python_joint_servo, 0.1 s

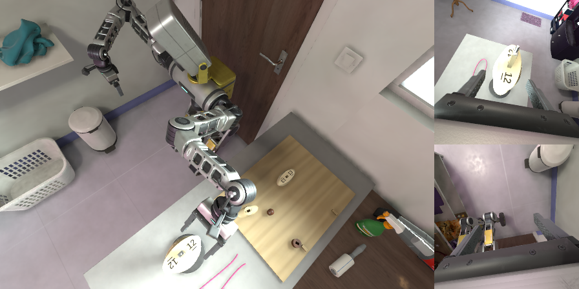R joints -11 112 19 124 -68 84 -142, 327 -332 962, 0 0 -100, 0 -100 0, 110. L joints 120 -1 75 84 107 100 -77, 466 516 1175, 71 4 -71, 5 -100 -1, 86. Torso joints 326. Base. Camera 477 542 1827, -35 -30 -89, -75 66 8
right.servo_j([-0.184, 1.960, 0.330, 2.159, -1.181, 1.465, -2.474])
right.gripper.move(0.110)
left.servo_j([2.087, -0.025, 1.310, 1.469, 1.861, 1.744, -1.344])
left.gripper.move(0.086)
torso.move(0.326)
base.move(0.000, 0.000, 0.000)

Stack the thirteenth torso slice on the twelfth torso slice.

right.servo_j([-0.185, 1.961, 0.331, 2.158, -1.181, 1.464, -2.474])
left.servo_j([2.053, -0.100, 1.242, 1.722, 1.812, 1.720, -1.356])
